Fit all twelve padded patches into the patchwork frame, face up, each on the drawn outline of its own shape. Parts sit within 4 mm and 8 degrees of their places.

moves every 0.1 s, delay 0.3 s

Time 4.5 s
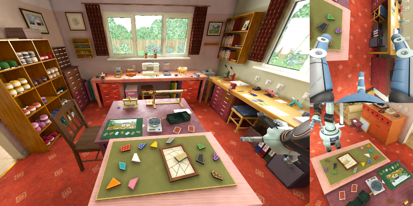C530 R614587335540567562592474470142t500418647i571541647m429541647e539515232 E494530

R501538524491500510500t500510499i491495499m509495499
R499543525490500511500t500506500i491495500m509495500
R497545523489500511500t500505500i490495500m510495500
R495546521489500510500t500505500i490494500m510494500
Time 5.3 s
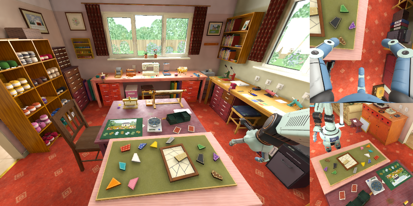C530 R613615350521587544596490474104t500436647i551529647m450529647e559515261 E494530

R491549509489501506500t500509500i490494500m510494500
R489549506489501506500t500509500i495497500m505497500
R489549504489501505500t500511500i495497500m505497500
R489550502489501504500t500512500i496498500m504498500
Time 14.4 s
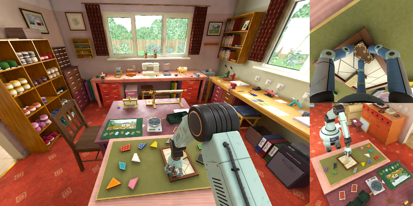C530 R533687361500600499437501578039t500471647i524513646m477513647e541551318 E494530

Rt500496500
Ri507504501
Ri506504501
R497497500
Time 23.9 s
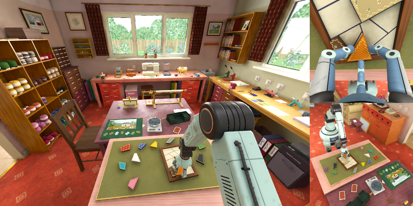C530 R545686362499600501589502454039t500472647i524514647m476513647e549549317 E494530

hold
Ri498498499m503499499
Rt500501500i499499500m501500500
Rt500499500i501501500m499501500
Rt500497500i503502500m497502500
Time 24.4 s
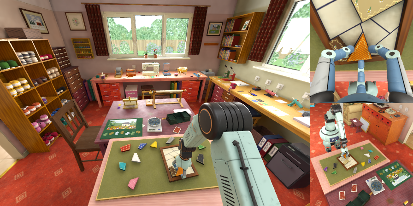C530 R545687362499600501589502454039t500472647i524514647m476513647e549550318 E494530

Rt500496500i503502500m496502500
hold
hold
hold
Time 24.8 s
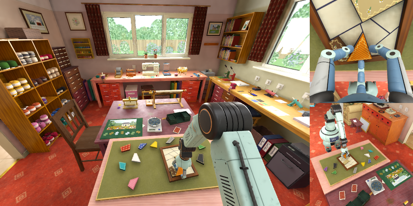C530 R545687362499600501589502454042t500470647i526514647m475514647e549550318 E494530

R499499500m498501501
R496493501501500500500
R490486503503500500500m499501500
R476484507507501501500
R462486511511501502500
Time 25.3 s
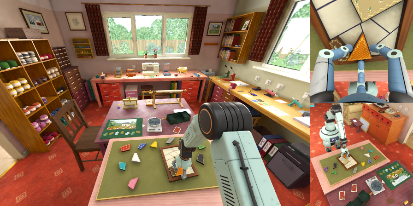C530 R545687362499600501589502454048t500467647i528516647m472515647e549550318 E494530

R454488514511500503500m501500500
R452492515509500504500
R451494516507500504500
R451496515505500503500
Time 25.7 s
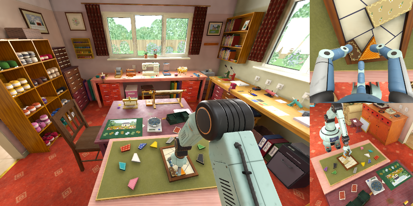C530 R537682364498600509588506454049t500467647i528516647m471516647e543545313 E494530

R450497515502500503500
R450499516
R451499517499500502500
R452501516497501501500
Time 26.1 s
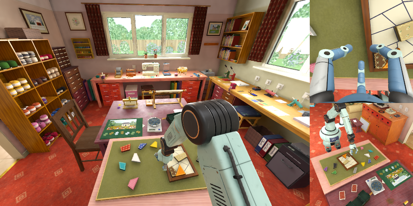C530 R514678372493597522588516455048t500467647i528516647m472516647e534546312 E494530

R451502516494501500500
R451504516492500498500
R452507517490500496500
R455510516489500495500
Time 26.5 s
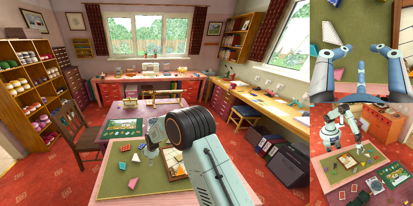C530 R492678379491598520587517454048t500467647i528516647m472516647e523553314 E494530

R468514511492500496500
R483515506496500497500
R494510503498500499500
R498505501
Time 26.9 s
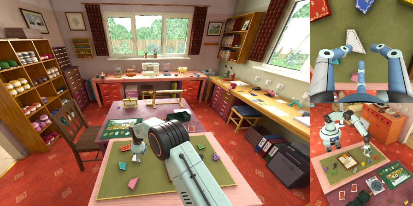C530 R471680385497600505588505452048t500467647i528516647m472516647e511572320 E494530

R500502501
hold
hold
hold
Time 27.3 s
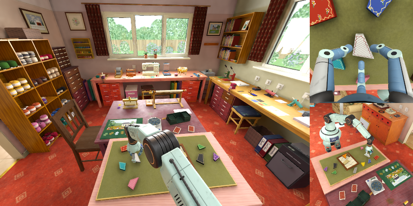C530 R467685387500600500588500452048t500467647i528516647m472516647e508583322 E494530

R500506499t500496500i504503500m496502500
R500512499
R500511500
R500506500
R500501500501500500500
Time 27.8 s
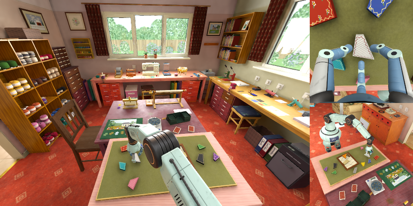C530 R466686387500600500588500452050t500466647i528516647m471516647e508583322 E494530

R500500500
hold
hold
Rt500506500i495497500m505497500
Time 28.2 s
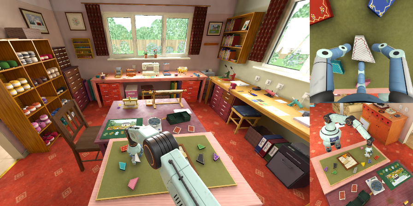C530 R467689387500600500588501452057t500464647i532518647m468518647e507585322 E494530

hold
Rt500506500i495497500m505497500
Rt500505500i495497500m505497500
Rt500504499i496498499m504498499
Rt500504498i495497498m505497498
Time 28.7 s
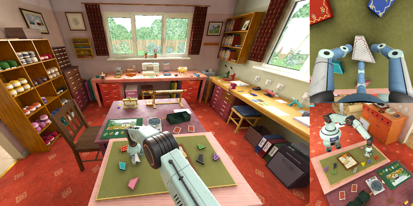C530 R467689387500600501588501452049t500468647i528517647m472516647e507585322 E494530

R502496500500499500500
R506489499501497501500m504498498
R513486497503493502500
R520486495505488502500
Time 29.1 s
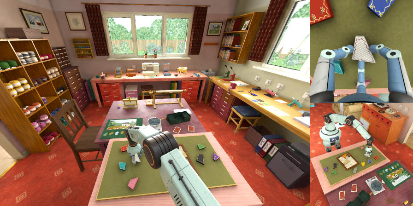C530 R467689387500600501588501452043t500471647i526515647m474515647e507585322 E494530

R525489493506485502500
R529491493507483502500
R530492493507483501500
R530493493506483500500
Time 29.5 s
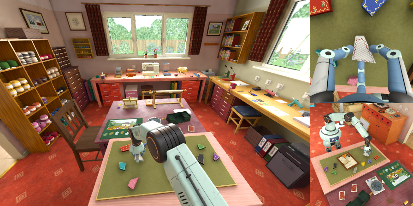C530 R472684386497600505592504462043t500471646i526515647m474515646e511574321 E494530

R529495493506483499500
R529495493506483498500
R530495493505483498500
R530496493504483497500
